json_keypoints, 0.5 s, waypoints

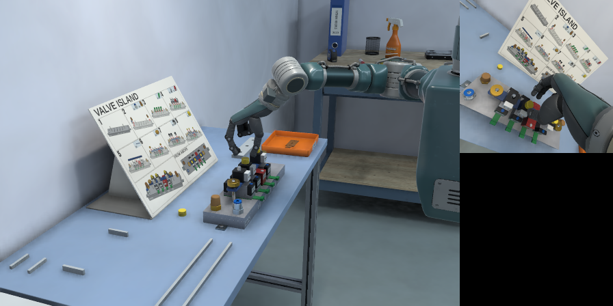R 549 -209 136, 1 1 -100, 100 10 1, 29, tips 15 24 125, 24 68 125, 7 68 125, -10 42 59, -22 41 54. Base. Camera 51 859 556, 42 -84 -34, -89 -45 -1
{"arm": {"points": [547.2, -210.4, 255.6, 524.2, -211.7, 135.3, 573.1, -207.0, 135.9], "thumb": [15.3, 23.8, 124.6], "index": [24.1, 67.8, 125.3], "middle": [6.8, 68.3, 125.3], "ring": [-9.8, 41.6, 59.5], "little": [-22.0, 40.9, 54.1]}, "base": [0.0, 0.0, 0.000]}

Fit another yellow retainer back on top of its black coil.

{"arm": {"points": [571.6, -208.7, 253.4, 548.1, -209.9, 133.1, 597.9, -205.4, 133.7], "thumb": [15.4, 24.7, 124.6], "index": [24.1, 68.8, 125.3], "middle": [6.7, 69.1, 125.3], "ring": [-9.8, 40.2, 66.1], "little": [-20.9, 38.7, 59.0]}, "base": [0.1, 0.2, 0.001]}
